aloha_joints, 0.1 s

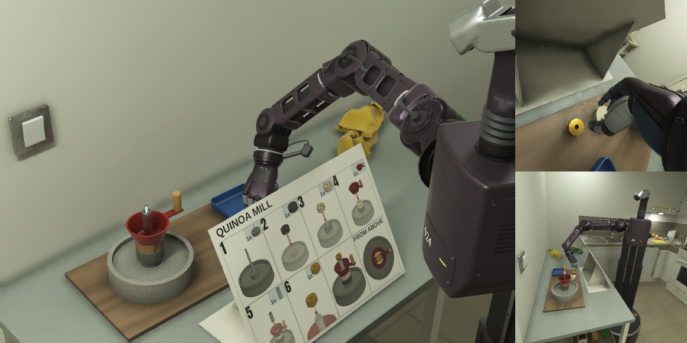R joints 43 88 -94 67 162 -57 -121, 281 -488 90, -2 6 -100, 51 86 5, 19, tips 12 17 104, 13 62 106, 5 36 63, -8 34 55, -18 32 50. Torso joints 827. Base. Camera 577 884 1175, -16 -81 -57, -98 19 1
[0.745, 1.528, -1.633, 1.176, 2.832, -0.997, -2.117, 0.24, 0.012, 0.017, 0.104, 0.013, 0.062, 0.106, 0.005, 0.036, 0.063, -0.008, 0.034, 0.055, -0.018, 0.032, 0.050, 0.827, 0.000, 0.000, 0.000]

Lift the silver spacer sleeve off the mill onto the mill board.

[0.788, 1.560, -1.590, 1.208, 2.835, -0.971, -1.912, 0.24, 0.012, 0.017, 0.104, 0.012, 0.062, 0.106, 0.005, 0.036, 0.062, -0.008, 0.034, 0.055, -0.018, 0.032, 0.050, 0.827, 0.000, 0.000, 0.000]
